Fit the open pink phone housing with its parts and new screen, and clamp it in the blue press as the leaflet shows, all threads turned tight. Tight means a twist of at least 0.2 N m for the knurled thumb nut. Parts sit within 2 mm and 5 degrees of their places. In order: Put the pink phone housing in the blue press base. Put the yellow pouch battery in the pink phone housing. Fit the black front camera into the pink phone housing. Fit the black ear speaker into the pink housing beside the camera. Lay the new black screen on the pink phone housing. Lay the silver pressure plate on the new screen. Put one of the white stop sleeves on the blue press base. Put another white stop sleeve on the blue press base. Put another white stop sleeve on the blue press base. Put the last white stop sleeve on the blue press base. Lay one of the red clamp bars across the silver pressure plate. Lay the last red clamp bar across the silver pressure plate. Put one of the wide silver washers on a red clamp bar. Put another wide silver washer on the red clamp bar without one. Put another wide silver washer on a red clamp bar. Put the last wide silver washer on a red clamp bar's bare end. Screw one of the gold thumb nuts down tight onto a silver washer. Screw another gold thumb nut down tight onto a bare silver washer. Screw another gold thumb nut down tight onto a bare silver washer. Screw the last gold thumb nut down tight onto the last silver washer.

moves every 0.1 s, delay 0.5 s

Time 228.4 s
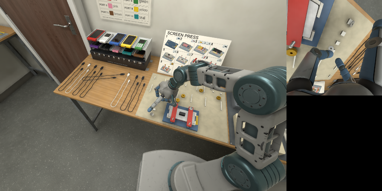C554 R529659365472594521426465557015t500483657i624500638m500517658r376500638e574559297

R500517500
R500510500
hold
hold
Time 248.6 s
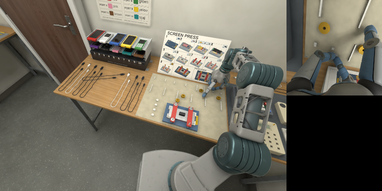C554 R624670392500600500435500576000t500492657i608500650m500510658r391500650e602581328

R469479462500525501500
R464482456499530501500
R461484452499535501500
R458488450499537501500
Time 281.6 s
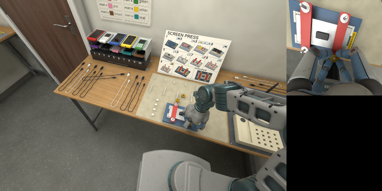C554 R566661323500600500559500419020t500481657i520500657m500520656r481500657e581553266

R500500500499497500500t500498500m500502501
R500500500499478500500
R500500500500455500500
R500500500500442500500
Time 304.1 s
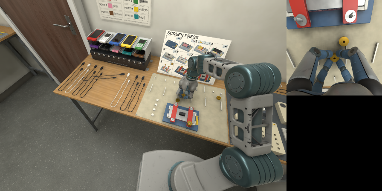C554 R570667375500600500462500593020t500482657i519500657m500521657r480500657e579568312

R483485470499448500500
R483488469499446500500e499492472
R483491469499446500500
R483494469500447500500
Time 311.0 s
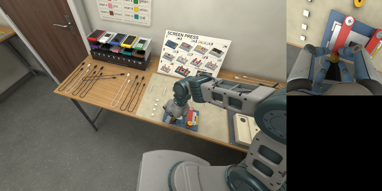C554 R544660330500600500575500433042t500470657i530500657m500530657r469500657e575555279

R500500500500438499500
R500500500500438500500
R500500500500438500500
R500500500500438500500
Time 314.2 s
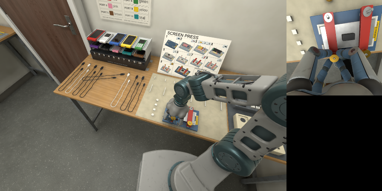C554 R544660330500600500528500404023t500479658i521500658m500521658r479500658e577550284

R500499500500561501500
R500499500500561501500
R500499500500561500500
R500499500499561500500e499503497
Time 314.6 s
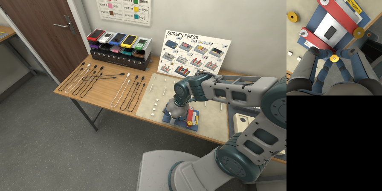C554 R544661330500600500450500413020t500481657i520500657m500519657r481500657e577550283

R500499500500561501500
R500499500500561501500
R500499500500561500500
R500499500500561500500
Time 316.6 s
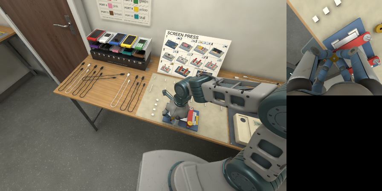C554 R544661329500600500598500479020t500481656i519500657m500519657r481500657e575553280

Rt500491500i509500500m500510499r491500500
Rt500494501i506500501m500507500
R500500500500497500500i503500501r497500501
R500500500500477500500
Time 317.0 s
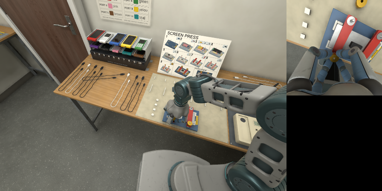C554 R544661330500600500575500434023t500479657i521500657m500521658r479500657e575554279

R500500500500454500500
R500500500500441500500
R500500500500439500500m500499500
R500500500500439500500
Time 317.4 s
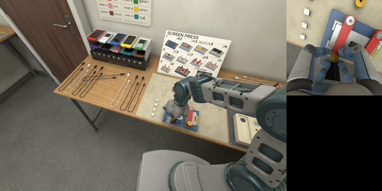C554 R544660330500600500575500433041t500471657i529500657m500530657r471500657e575554279

R500500500500438500500
R500500500500438500500e500500500
R500500500501438500500
R500499500501439500500
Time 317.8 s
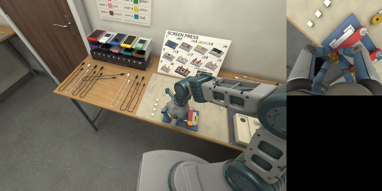C554 R544660330500600500598500482042t500470658i530500658m500531657r470500658e576553280

R500500500500439499500
R500500500500438499500
R500500500500438499500
R500500501500439500500
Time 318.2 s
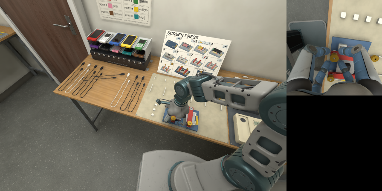C554 R544661330500600500576500565041t500470658i530500658m500530657r470500658e576553281

R500500500500439500500
R500500500500438499500
R500500499500438499500
R500500500500438499500
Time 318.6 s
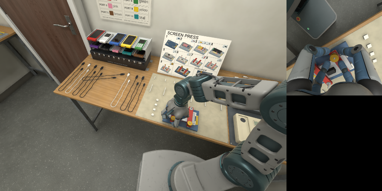C554 R544660330500600500497500600041t500470658i530500658m500530657r470500658e577552282

R500500500500439500500
R500500500500439500500
R500500500500439500500
R500500500501438500500
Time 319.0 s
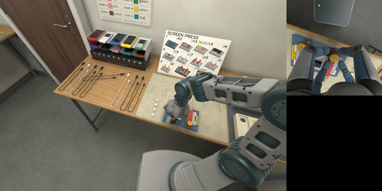C554 R544660330500600500420499561041t500470658i530500658m500530657r470500658e577551283

R500500500501438500500
R500500500501438499500
R500500500501439499500t500505500i495500500m500496500r505500500
R500500500500439499500m500495500
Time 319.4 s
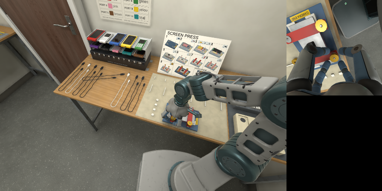C554 R544661330500600500403500476041t500470658i530500658m500530657r470500658e577550284

R500500500500441500500t500506500i494500500r506500500
R500500500500460500500t500506500i494500500m500495500r506500500
R500499500t500506500i494500500m500495500r506500500
Rt500506500i494500500m500495500r506500500
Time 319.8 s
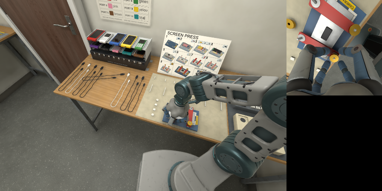C554 R544661330500600500458500409041t500470658i530500658m500530657r470500658e577550284

R500500500500500500500t500501500i494500500m500495500r506500500
Rt500502499i498500499m500499500r502500499
Rt500507496i490500495m500492496r510500495
R500501500500511500500t500514493i482500490m500484491r518500490
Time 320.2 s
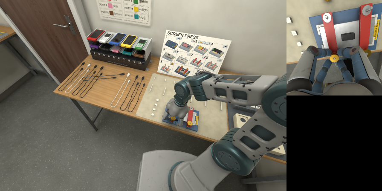C554 R544661330500600500533500406029t500477658i524500658m500525657r476500658e577550284

R500500500500534500500t500517491i476500486m500478487r524500486e499503497
R500499500500553500500t500516492i477500487m500479488
R500499500500561500500
R500499500500561500500m500480489
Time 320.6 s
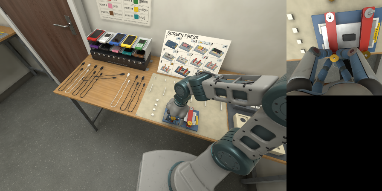C554 R544660330500600500535500406024t500479658i521500659m500521658r479500659e577550284

R500499500500561501500
R500499500500561501500
R500499500500561500500
R500499500500561500500
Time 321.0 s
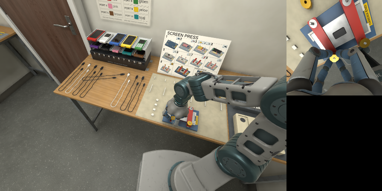C554 R544661330500600501483501401020t500481657i519500657m500519657r481500657e577551284

R500499500500562500500
R500499500500562501500
R500499500500561501500e499504496
R500499500500561501500
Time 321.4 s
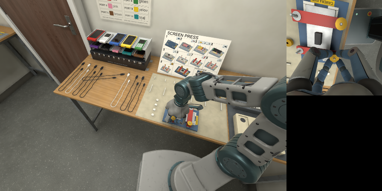C554 R544661330500600500413500451020t500481657i519500657m500520657r481500657e577551283

R500499500500561501500
R500499500499561500500
R500499500500561500500
R500499500500561501500
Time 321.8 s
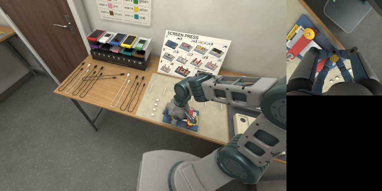C554 R544661330500600501407500536020t500481657i519500657m500519657r481500657e577551283

R500499500500561501500
R500499500500561501500
R500499500500561500500e499503495
R500499500500562500500
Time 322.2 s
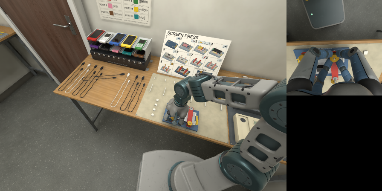C554 R544661330500600500469500595020t500481657i519500657m500520657r481500657e576552282

R500499500500562500500
R500499500500561501500
R500498500500561501500
R500498500500561500500
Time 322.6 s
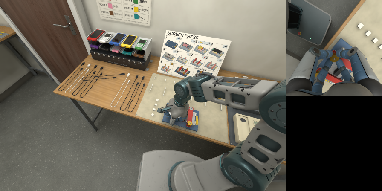C554 R544661330500600500553500585020t500481657i519500657m500519657r481500657e576552282

R500499500500561500500e498503495
R500498500500551500500t500508497i487500494m500488495r513500494
R500498500501531500500t500501500i499500500m500499500r501500500
R500499500500513500500t500498500i502500500m500502500r498500500
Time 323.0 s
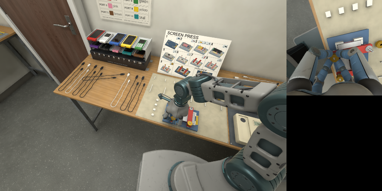C554 R544661330500600500599500512020t500481657i519500657m500519657r481500657e576553281

R500499500500504500500t500496500i504500500m500504500r496500500
Rt500491499i509500499m500509499r491500499
Rt500491500i509500500m500510500r491500500
Rt500494500i506500500m500506500
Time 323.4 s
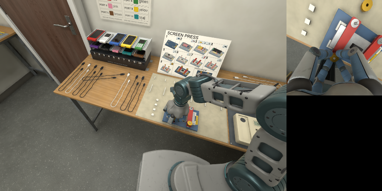C554 R544661330500600500579500439021t500481657i520500658m500520657r480500658e575554280

R500500499500497500500r497500500
R500500500500478500500
R500500500500454500500
R500500500500441500500
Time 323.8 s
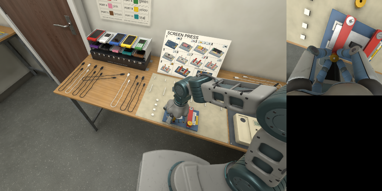C554 R544660330500600500575500434033t500474657i526500658m500526657r474500658e575554279

R500500500500439500500
R500500500500439500500
R500500500500438500500
R500500500500438500500e500500500
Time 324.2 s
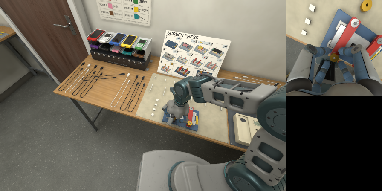C554 R544660330500600500587500451042t500470657i530500658m500530657r470500658e575554279

R500500500501438499500
R500500500501438499500
R500500501500439500500
R500500500499439500500
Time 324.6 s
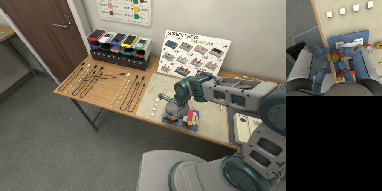C554 R544660330500600500593500536042t500470657i530500658m500530657r470500658e576553281

R500500499500438499500
R500500500501438499500
R500500500500439499500
R500499500500439499500
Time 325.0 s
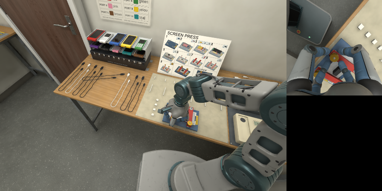C554 R544660330500600501530499595042t500470657i530500658m500530657r470500658e576552281

R500500500500438500500
R500500500500438500500
R500500500500439499500
R500500500500439499500
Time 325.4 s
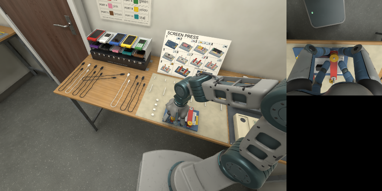C554 R544660330500600501445499583042t500470657i530500658m500530657r470500658e577551282

R500500500500439499500
R500500500500438500500
R500500500500438500500
R500500500501438500500
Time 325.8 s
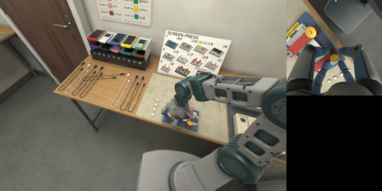C554 R544660330499600500400499509042t500470657i530500658m500530657r470500658e577551283

R500500500501439500500t500505500i495500500m500496500r505500500
R500500500501439500500i494500500
R500500500500441499500t500505500m500496500r505500500
R500500500500460499500t500505500i494500500m500496500r505500500
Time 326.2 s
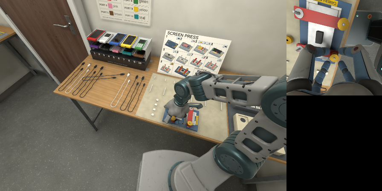C554 R544660330500600500430500428042t500470657i530500658m500530657r470500658e577550284

R500500500500484500500t500505500i494500500m500496500r505500500
Rt500505500i494500500m500496500r505500500
Rt500501500i499500500m500496501r505500500
Ri500500499m500496500r501500499
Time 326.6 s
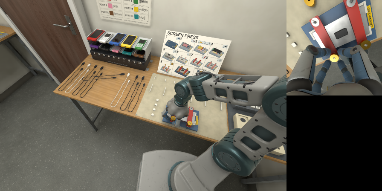C554 R544661330499600500511501401034t500474657i526500658m500527657r473500658e577550284

R500500500500511500500m500495500r500500499
R500500500500534500500t500507497i489500495m500493496r509500496e499503497
R500500500500553500500t500513494i480500491m500486492r518500492
R500500499500560500500t500516492i474500487m500478487r524500488
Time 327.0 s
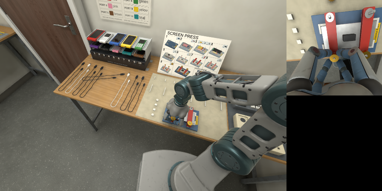C554 R544661330500600500535500406026t500479658i521500659m500523657r478500658e577550284

R500500500500561500500i477500488
R500499500500562500500m500480489
R500499500500562501500
R500499500500561501500
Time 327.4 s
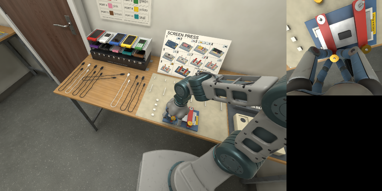C554 R544661330500600500504500400022t500480657i520500657m500521657r480500657e577550284

R500499500500561501500
R500499500499561500500
R500499500499561500500
R500499500500561500500e499503496
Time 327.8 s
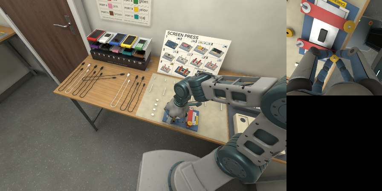C554 R544661330500600501425501433020t500481657i519500657m500520657r481500657e577551283

R500499500500561500500
R500499500500561501500
R500499501500561501500
R500499500500562501500
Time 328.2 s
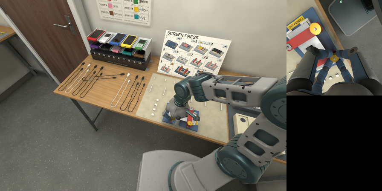C554 R544661330500600500401500515020t500481657i519500657m500520657r481500657e577551283

R500499500500562500500
R500499500500561500500
R500499500500561500500e499503495
R500499500500561501500
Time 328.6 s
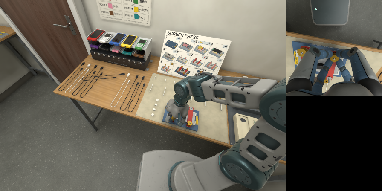C554 R544661329500600500449500586020t500481657i519500657m500520657r481500657e576552282

R500499500500561501500
R500499500500561500500
R500498500500561500500
R500499500500561500500
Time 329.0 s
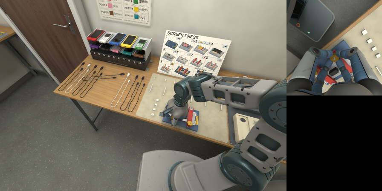C554 R544661330500600500534500594020t500481657i519500657m500520657r481500657e576552282

R500499500500561500500
R500498500500562500500e499503494
R500498500501552500500t500507497i487500494m500488494r513500494
R500499500501531500500t500501500i499500500m500499500r501500500
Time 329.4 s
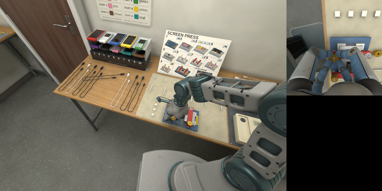C554 R544661330500600500594500533020t500481657i519500657m500520657r481500657e576553281

R500499500500513500500t500498500i502500500m500502500r498500500
Rt500496500i504500500m500504500r496500500
Rt500491499i509500499m500508499r491500499
Rt500491500i509500500m500509500r491500500
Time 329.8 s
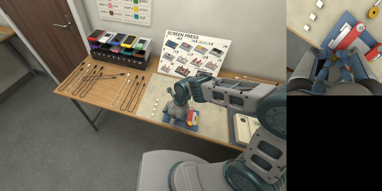C554 R544661330500600500586500449020t500481657i519500657m500520657r481500657e575554280

Rm500506501r494500500
R500500500500497500500i503500500
R500500500500478500500
R500500500500455500500
